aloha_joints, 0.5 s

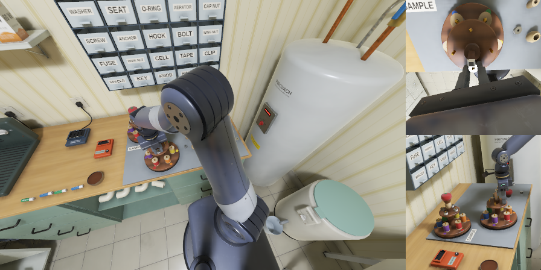R joints -39 33 88 0 58 21, 415 285 130, 0 0 -100, 31 -95 0, 19. Torso joints 560. Base. Camera 22 146 700, 61 -13 -78, -20 -98 1
[-0.674, 0.579, 1.537, 0.000, 1.015, 0.359, 0.18, 0.560, 0.000, 0.000, 0.000]

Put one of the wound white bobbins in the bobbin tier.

[-0.676, 0.582, 1.537, 0.000, 1.013, 0.361, 0.30, 0.560, 0.000, 0.000, 0.000]
